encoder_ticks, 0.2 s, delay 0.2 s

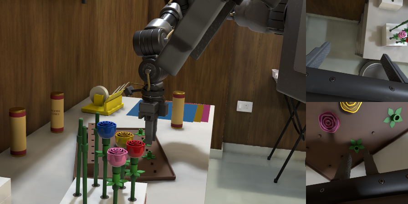R joints 96 62 -123 121 -65 -11 -6, 387 -407 64, -1 0 -100, -48 -88 0, 26. L joints -30 128 49 122 -56 15 134, 509 312 409, 45 -22 -87, -45 -89 0, 110. Torso joints 783. Base. Camera 617 683 451, -20 -95 -24, -98 19 6
3142,2749,647,3420,1314,1925,1984,26,1711,3505,2611,3438,1407,2218,3574,110,783,0,0,2048

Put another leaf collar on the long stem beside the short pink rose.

3134,2746,646,3416,1321,1918,1982,26,1710,3505,2610,3438,1407,2218,3574,110,783,0,0,2048
